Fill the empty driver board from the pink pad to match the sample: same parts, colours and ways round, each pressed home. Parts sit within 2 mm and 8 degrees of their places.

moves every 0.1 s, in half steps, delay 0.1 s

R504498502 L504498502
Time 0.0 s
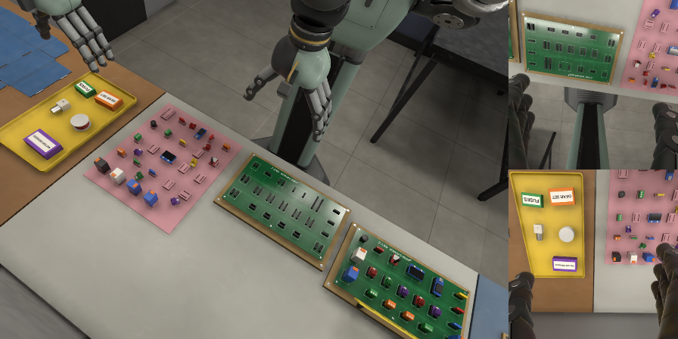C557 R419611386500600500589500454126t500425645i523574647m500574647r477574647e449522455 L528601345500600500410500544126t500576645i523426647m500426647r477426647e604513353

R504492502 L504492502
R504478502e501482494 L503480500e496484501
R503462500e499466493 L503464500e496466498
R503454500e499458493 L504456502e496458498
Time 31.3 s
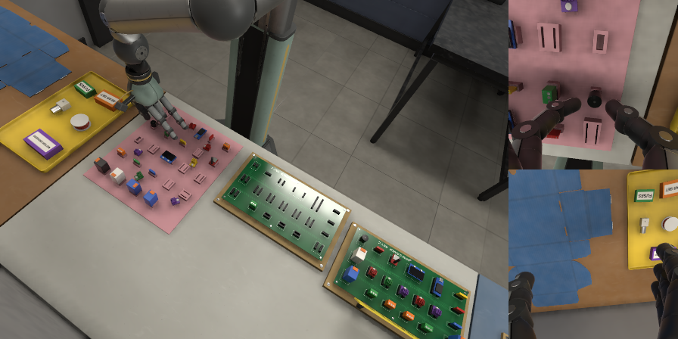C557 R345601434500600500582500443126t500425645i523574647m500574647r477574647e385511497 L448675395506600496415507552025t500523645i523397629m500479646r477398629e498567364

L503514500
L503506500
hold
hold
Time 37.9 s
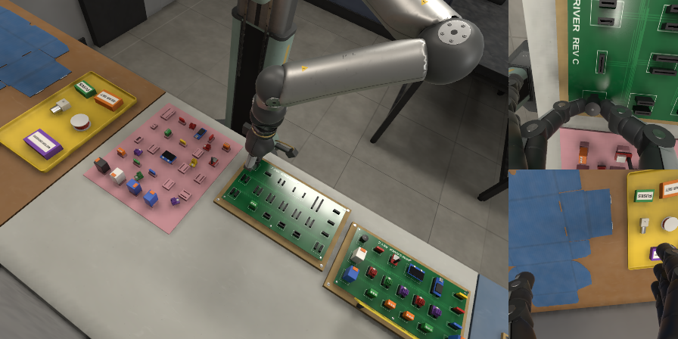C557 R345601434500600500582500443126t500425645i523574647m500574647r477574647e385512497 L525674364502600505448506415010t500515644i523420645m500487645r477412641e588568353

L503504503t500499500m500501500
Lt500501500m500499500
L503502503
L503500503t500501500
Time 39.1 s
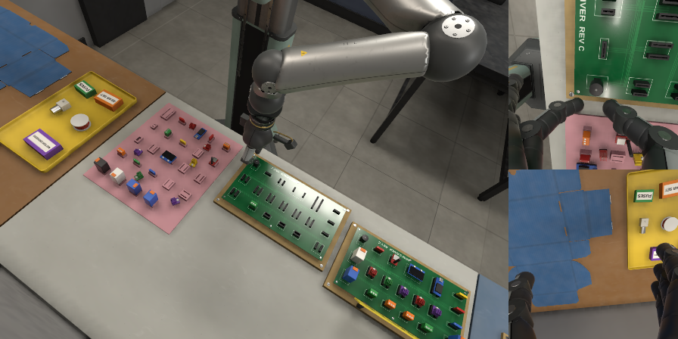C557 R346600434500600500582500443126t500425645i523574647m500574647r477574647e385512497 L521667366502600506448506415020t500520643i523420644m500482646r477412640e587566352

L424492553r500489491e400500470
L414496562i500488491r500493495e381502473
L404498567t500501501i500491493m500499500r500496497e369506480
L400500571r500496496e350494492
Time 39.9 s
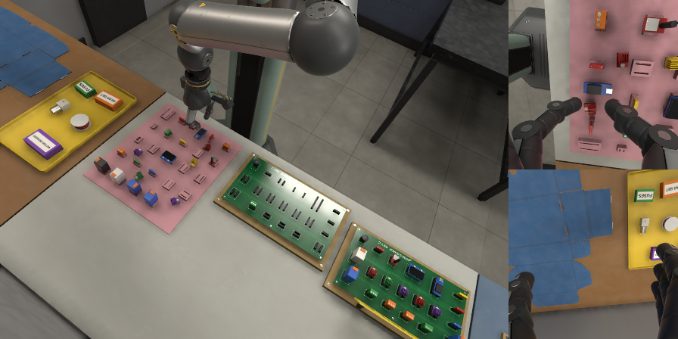C557 R345601434500600500582500443126t500425645i523574647m500574647r477574647e385512497 L485666391504600506448507415024t500522645i523397629m500480647r477399631e536565347

L437506545
L455512532
L474520520500500500500
L489522509
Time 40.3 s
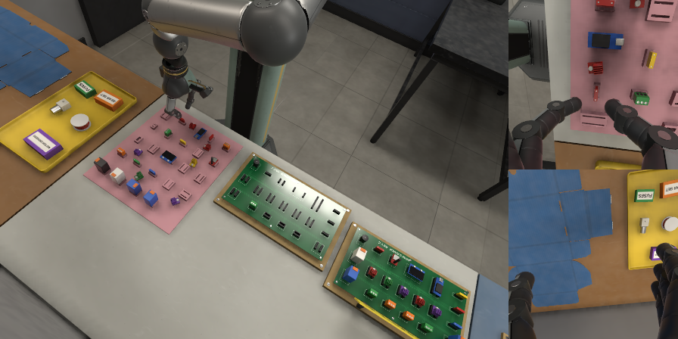C557 R345601434500600500582500443126t500425645i523574647m500574647r477574647e385512497 L469668401504600506448507415024t500522645i523398629m500480647r477397629e518567352

L500518503
hold
hold
hold
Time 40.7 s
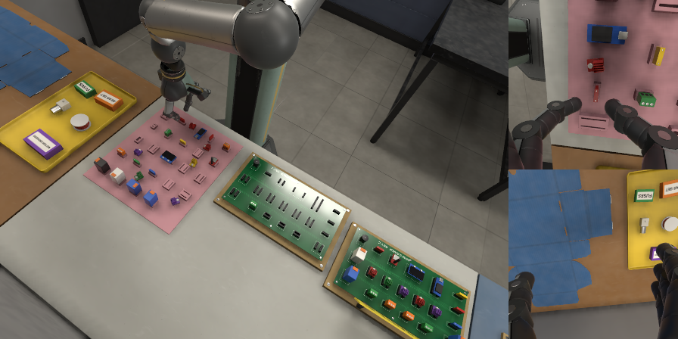C557 R345601434500600500582500443126t500425645i523574647m500574647r477574647e385512497 L468671402505600506448508415024t500522645i523398629m500480647r477397629e516570354

hold
L500510500503500500500t500498500m500502500
L501522499t500495500m500505500
L503526500t500494498m500508497r500502502
L503524500t500499500m500501500r500500501
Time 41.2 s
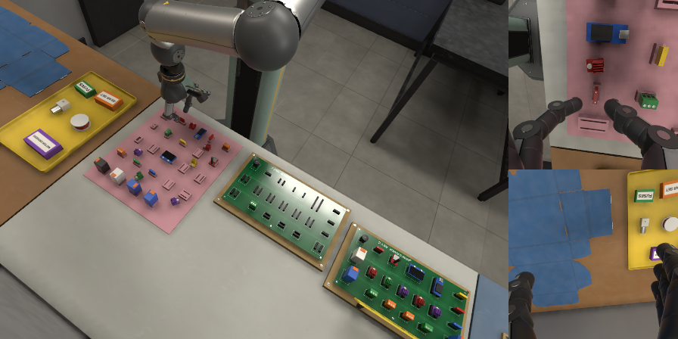C557 R345601434500600500582500443126t500425645i523574647m500574647r477574647e385512497 L468673402505600507448509415021t500520645i523398629m500481647r477397629e516572354

L503518500t500499500m500501500
L501512501t500492498i500502502m500510497r500502502
L501506501t500500501i500500499m500499501r500500499
Lt500497499i500500499m500503499r500499499
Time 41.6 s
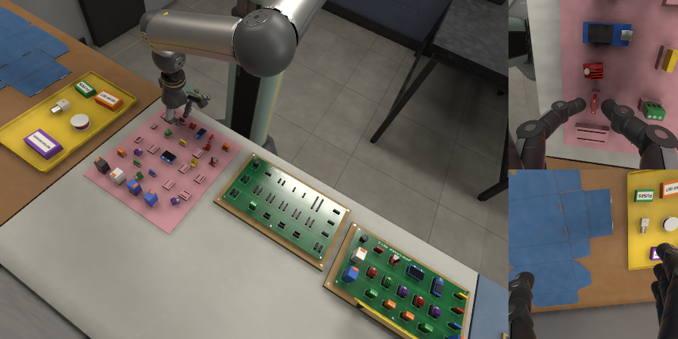C557 R345601434500600500582500443126t500425645i523574647m500574647r477574647e385512497 L468678402505600507448509415013t500517644i523398630m500486646r477398630e516575354

Lt500503501m500495502r500498498
Li500496496
Li500496496r500497497
Li500496496
Lt500497500m500503500r500498498
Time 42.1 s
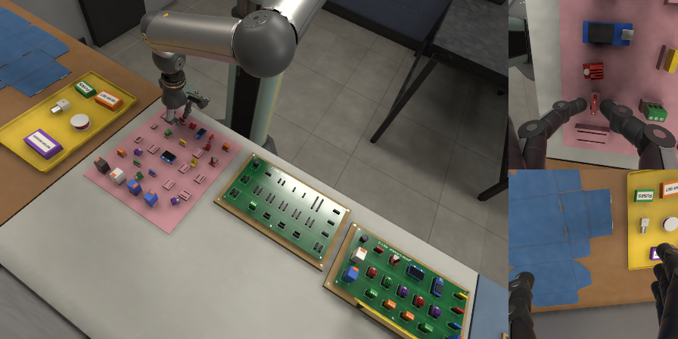C557 R345601434500600500582500443126t500425645i523574647m500574647r477574647e385512497 L468678402505600507448509415014t500517645i523401632m500485646r477400631e516575354

Lt500495500m500504500
Lm500504500
Lt500495500m500504500
Lt500495500m500504500r500497497
Lm500504500
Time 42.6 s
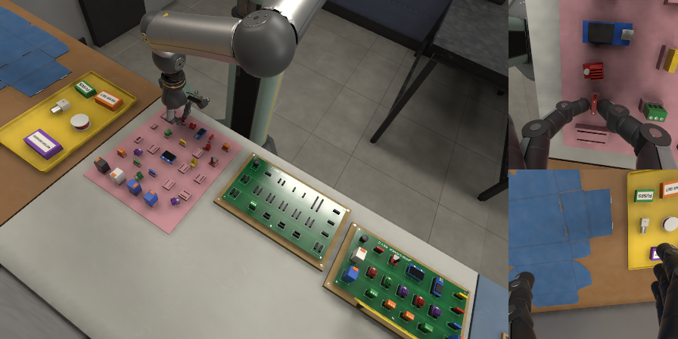C557 R345601434500600500582500443126t500425645i523574647m500574647r477574647e385512497 L468678402505600507448509415007t500513645i523402633m500489646r477400632e516575354

Lt500501500m500505500
Lt500496498i500496496m500506497r500497497
Lt500488494i500498499m500517491r500499499
Lt500480489i500502501m500526483r500502502
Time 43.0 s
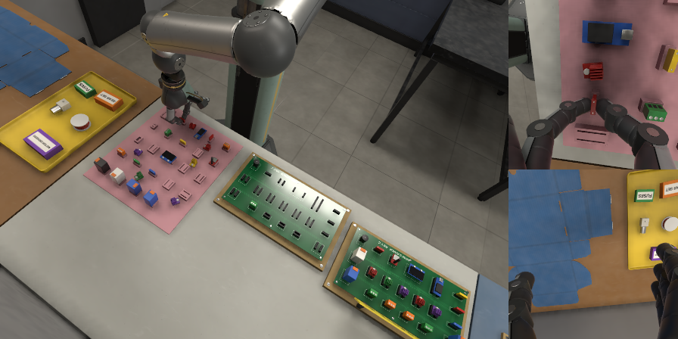C557 R345601434500600500582500443126t500425645i523574647m500574647r477574647e385512497 L468678402505600507448509415002t500511645i523402633m500492647r477401632e516575354

L503496500t500479488i500505504m500528482r500505504
L503490500t500480489i500506505r500506505
L503480500i500507505r500506504
L504472498i500506504r500505503
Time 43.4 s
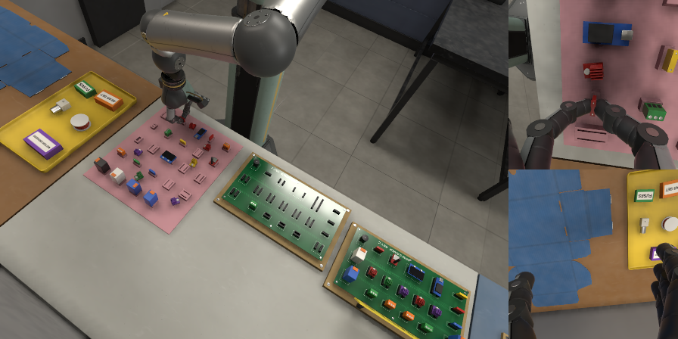C557 R345601434500600500582500443126t500425645i523574647m500574647r477574647e385512497 L468677402505600507448509415000t500509644i523405636m500494645r477405636e516574354

L515466492r500503502
L530462482
L547464470
L566472457e574468473
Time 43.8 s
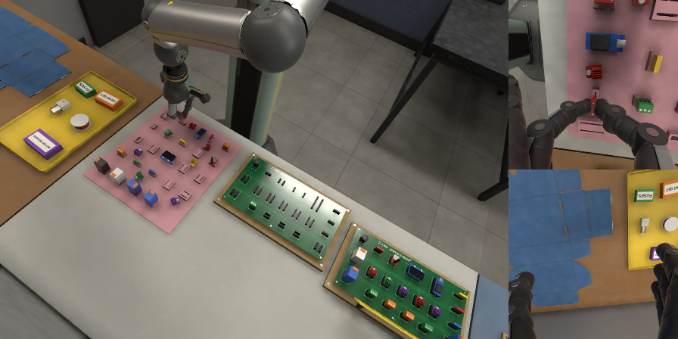C557 R345601434500600500582500443126t500425645i523574647m500574647r477574647e385512497 L471670400505600507448508415000t500509644i523415642m500494645r477414642e520570352

L581482447
L592492441
L599498436
L600498435
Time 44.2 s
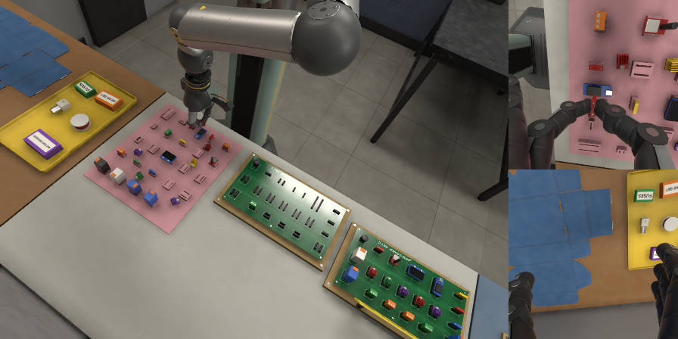C557 R345601434500600500582500443126t500425645i523574647m500574647r477574647e385512497 L488666389504600507448508415000t500509644i523415643m500494645r477413642e540565346

L600500435
L599500436e622490512
L599500436e618488522
L592500438e607490528
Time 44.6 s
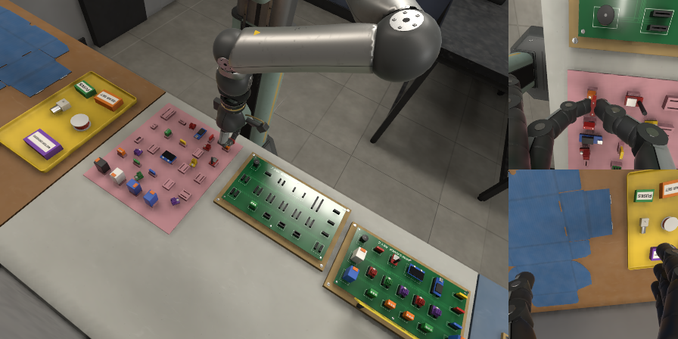C557 R345601434500600500582500443126t500425645i523574647m500574647r477574647e385512497 L509666374504600508448509415000t500509644i523415643m500494645r477413642e568563346

L584500444
L574502451
L559508462499500499500
L544514473
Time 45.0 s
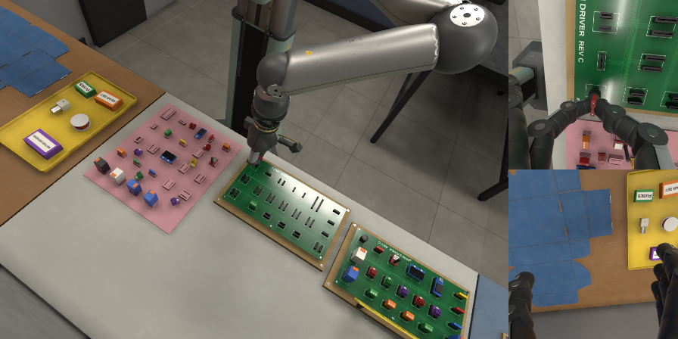C557 R345601434500600500582500443126t500425645i523574647m500574647r477574647e385512497 L526666363504600508448509415000t500509644i523415643m500494645r477413641e590562353

L526516483
L512516492
L503512500
hold
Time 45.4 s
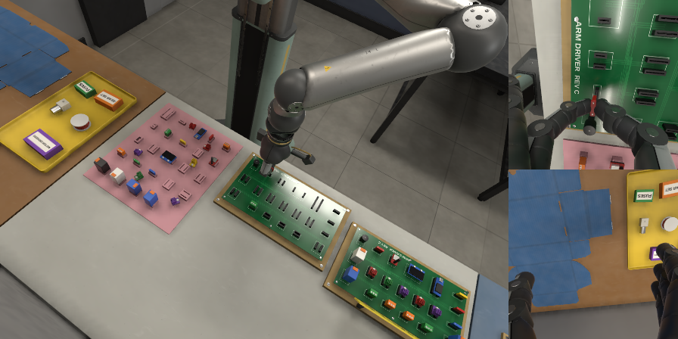C557 R345601434500600500582500443126t500425645i523574647m500574647r477574647e385512497 L534670357504600507448509415000t500509644i523415643m500494645r477413641e595563356

hold
hold
hold
L499500499503500500500
L497504497504498498500
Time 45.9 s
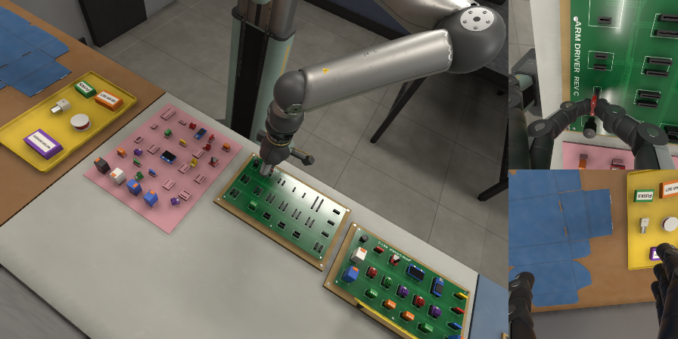C557 R345601434500600500582500443126t500425645i523574647m500574647r477574647e385512497 L534671357504600507448509415000t500509644i523415643m500494645r477413641e595564356

L499508499
L500510503
L501510501
L504512501
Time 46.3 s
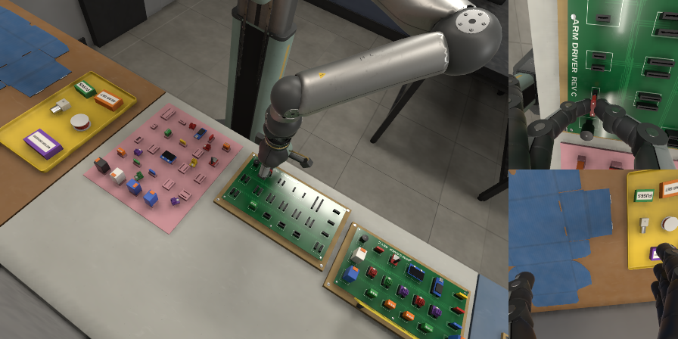C557 R345601434500600500582500443126t500425645i523574647m500574647r477574647e385512497 L533672357505599509449511415000t500509644i523415643m500493645r477413641e593564355

L504514501
L504516501
L504518501
L506518503
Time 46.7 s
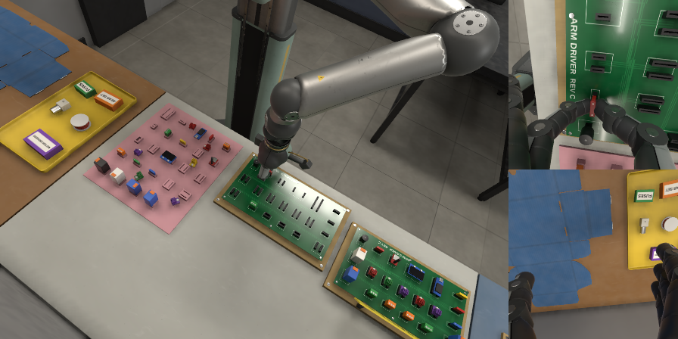C557 R345601434500600500582500443126t500425645i523574647m500574647r477574647e385512497 L533674357505599509449510415000t500508643i523415643m500493645r477413641e593565355

L509520502
L509524502
L503500500
L503498503
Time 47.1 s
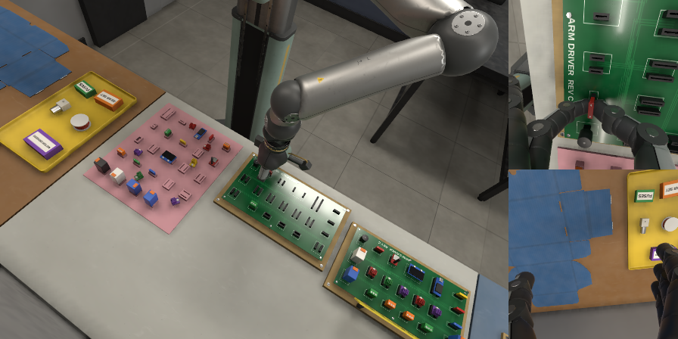C557 R345601434500600500582500443126t500425645i523574647m500574647r477574647e385512497 L533675356505600509449510415000t500506642i523415643m500492645r477413641e593565355

L503502503
hold
hold
hold
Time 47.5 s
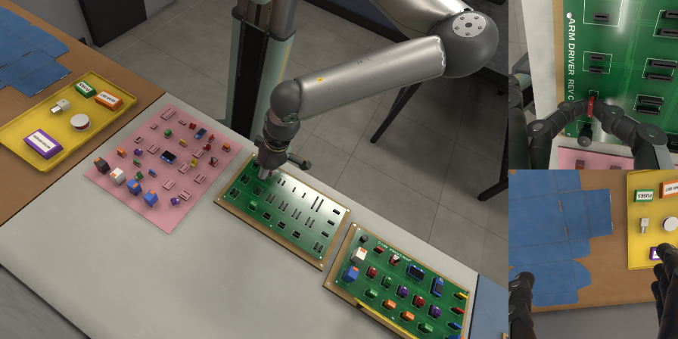C557 R345601434500600500582500443126t500425645i523574647m500574647r477574647e385512497 L533674356505599509449510415000t500506642i523415643m500492645r477413641e593565355

L504502504t500489495i500497498m500521490r500499499
Lt500497499i500499500m500505498r500499500
Lt500501500m500499500
Lr500499499
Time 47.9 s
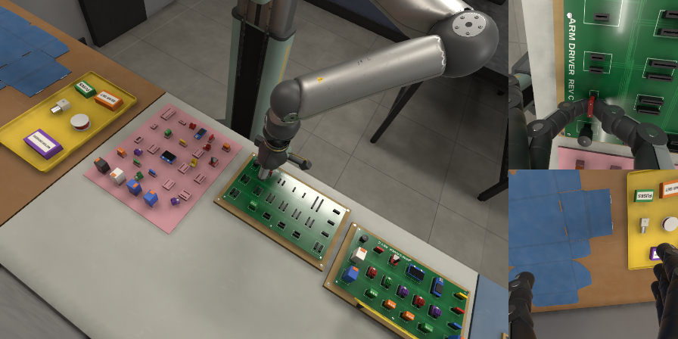C557 R345601434500600500582500443126t500425645i523574647m500574647r477574647e385512497 L533674356505599509449510415000t500507642i523416643m500491646r477414642e593565355

Lt500501500
L503498503i500501501m500499500r500501501
L503492503t500503500i500497498m500498500r500499499
L503484503r500498499
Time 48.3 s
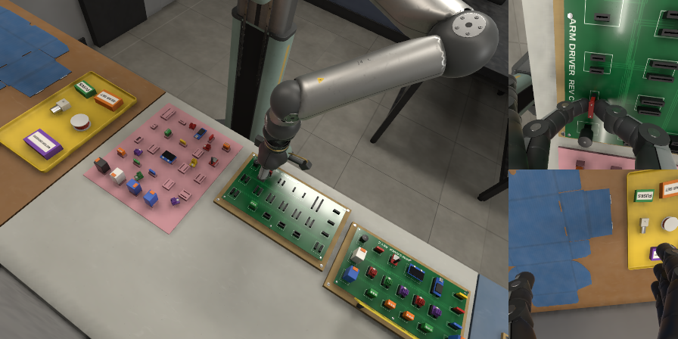C557 R345601434500600500582500443126t500425645i523574647m500574647r477574647e385512497 L533674357505599509449510415002t500509643i523415642m500490646r477413641e593565355

L499474501r500498498
L490468502
L468470506t500501500i500494496r500494496
L444476508t500502501i500488492m500499500r500491494
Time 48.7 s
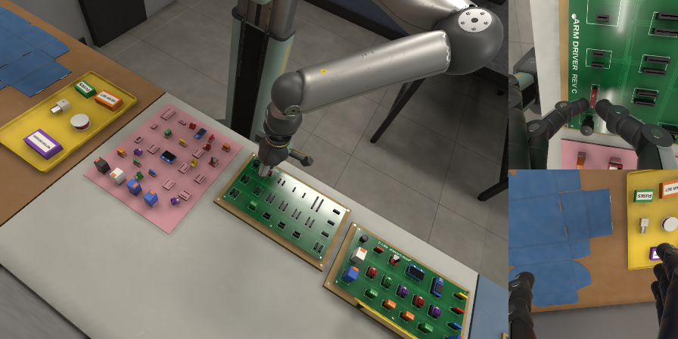C557 R345600434500600500582500443126t500425645i523574647m500574647r477574647e385512497 L533670357505599509449510415006t500511643i523415643m500488646r477413641e594564355

L418484509t500503502i500490493m500498501r500486490
L404492513t500503502i500487490r500490492e399494465
L387496513497502500500t500503501r500493494e380494466
L379498514i500492493r500494494e373502473
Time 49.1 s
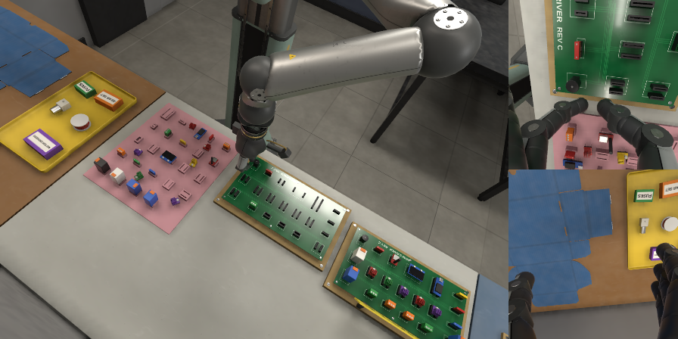C557 R345601434500600500582500443126t500425645i523574647m500574647r477574647e385512497 L516666359505599509449511415010t500514644i523407637m500487646r477404635e578562349

L373500517i500493494r500493494e369508483
L373498517i500493494r500494495e371506493
L372498516i500493494r500497497e371506507
L375500515499500501500i500496496r500498498e375506515
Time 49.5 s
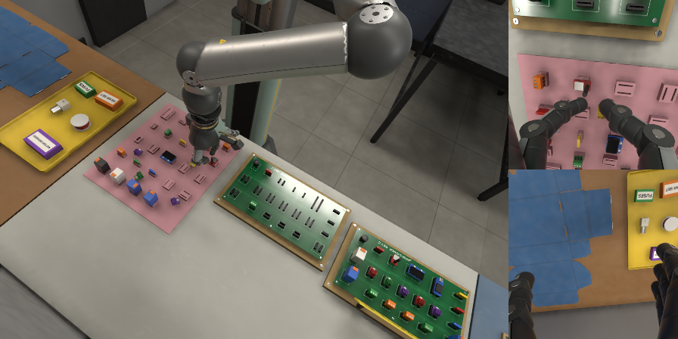C557 R345601434500600500582500443126t500425645i523574647m500574647r477574647e385512497 L488666362506600508448510415012t500516645i523401632m500486647r477399631e550563345

L375498515i500499499
L375498515
L378498515497500503500
L386498512
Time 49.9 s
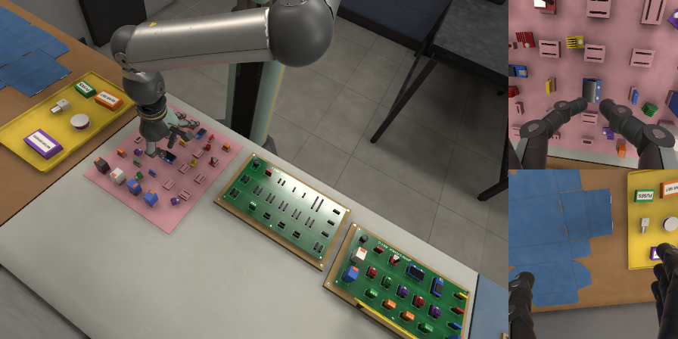C557 R345601434500600500582500443126t500425645i523574647m500574647r477574647e385512498 L460666365506600508448509415012t500516644i523397629m500486647r477398629e523564350

L400502511
L417504511
L442510507
L463518504
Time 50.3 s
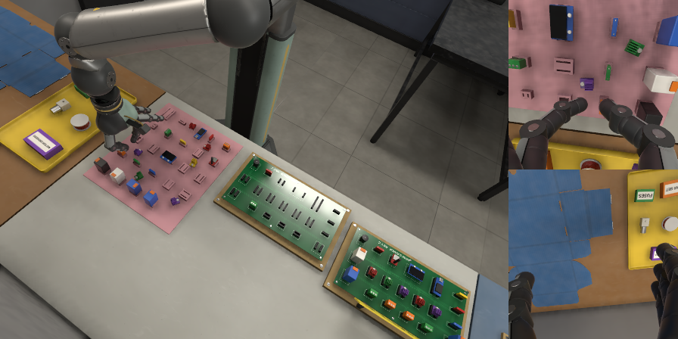C557 R345601434500600500582500443126t500425645i523574647m500574647r477574647e385512498 L439666368505600507448509415012t500516644i523397629m500486647r477398629e502566361

L483520504
L496516502499500501500
L503508500
hold
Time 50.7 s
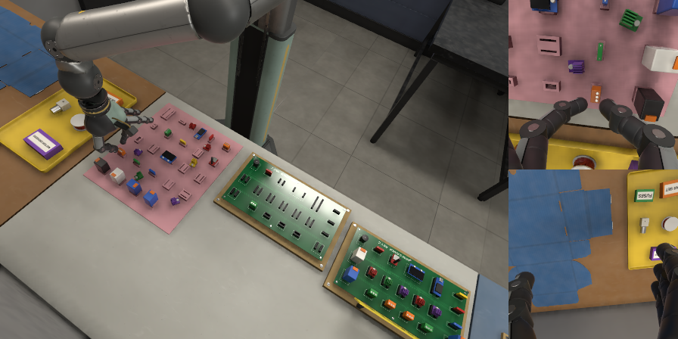C557 R345601434500600500582500443126t500425645i523574647m500574647r477574647e385511498 L431670368505600507448508415012t500516644i523397629m500486647r477398629e497569366

hold
hold
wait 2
L506498500
hold
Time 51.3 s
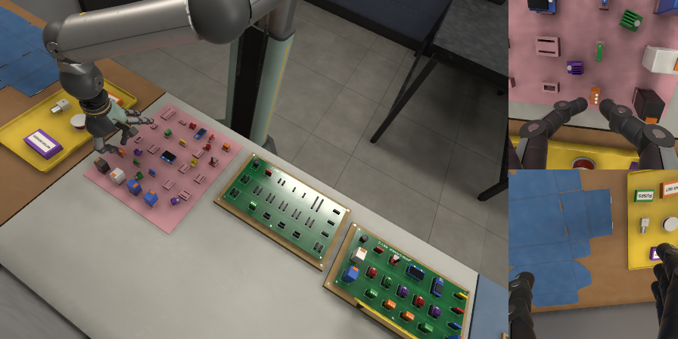C557 R345601434500600500582500443126t500425645i523574647m500574647r477574647e385512498 L431671368504600506448508415012t500516644i523397629m500486647r477398629e497570366

hold
L503498500
hold
Lt500502500m500498500
Lt500504500m500495500
hold
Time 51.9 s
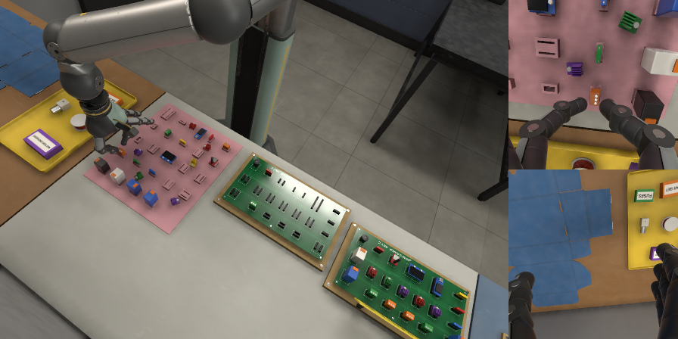C557 R345601434500600500582500443126t500425645i523574647m500574647r477574647e385512498 L432671368504600506448508415012t500516644i523397629m500486647r477398629e497570365

Lm500497500
hold
L500508503500502500500
L499518504500504500500
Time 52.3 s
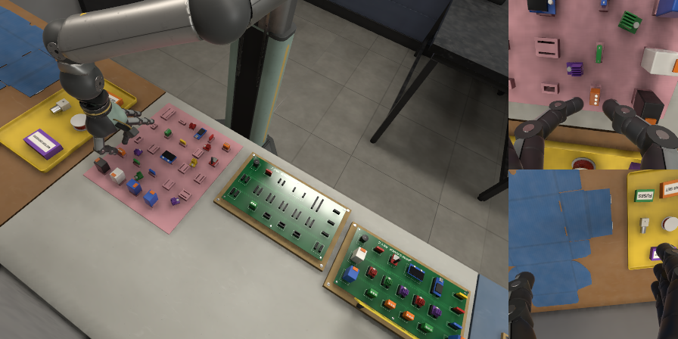C557 R345601434500600500582500443126t500425645i523574647m500574647r477574647e385512498 L432671368504600506448508415020t500519645i523397629m500482647r477398629e497570365

L499524504
L500522503
L501516501
L504512501
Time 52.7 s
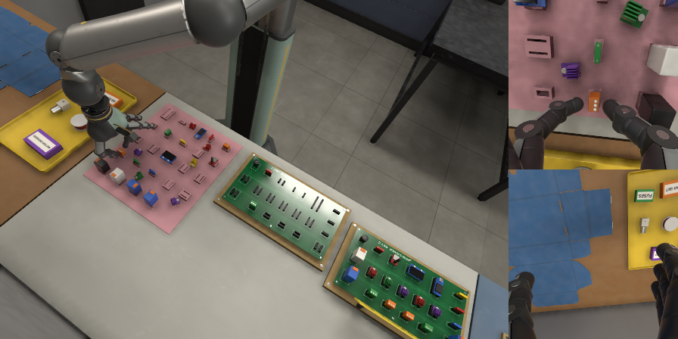C557 R345601434500600500582500443126t500425645i523574647m500574647r477574647e385512498 L431676369505600506447508416020t500519645i523397629m500482647r477398629e495573367

hold
hold
hold
Lt500497500m500504500
Lt500496500m500505500
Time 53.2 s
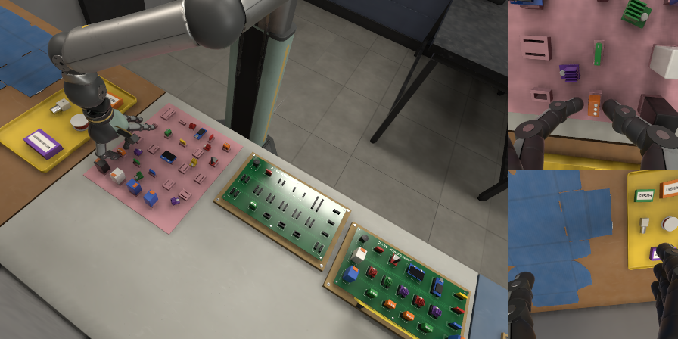C557 R345601434500600500582500443126t500425645i523574647m500574647r477574647e385512498 L431677369505600506447508416020t500519645i523397629m500482647r477398629e495574368

Lm500505500
Lt500496500m500505500
Lt500496500m500505500
Lt500496501m500505500
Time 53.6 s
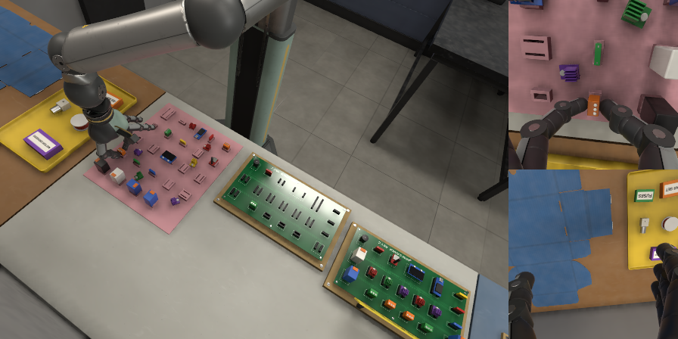C557 R345601434500600500582500443126t500425645i523574647m500574647r477574647e385512498 L431677369505600506447508416011t500516645i523397629m500487647r477398629e495574368

Lt500497499m500506497
Lt500490495i500504503m500518491r500504504
Lt500482490i500506505m500529483r500506505
Lt500480489i500506505m500531482r500506505
L503496500t500480490i500506505r500506505
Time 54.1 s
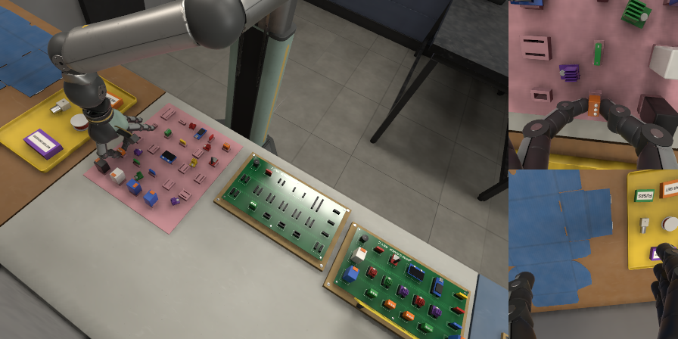C557 R345601434500600500582500443126t500425645i523574647m500574647r477574647e385512498 L431677369505600506447508416007t500514645i523399631m500490646r477399631e495574368

L503488500i500506505r500506505
L504478501i500507505r500507505
L507470501i500507505
L515462495
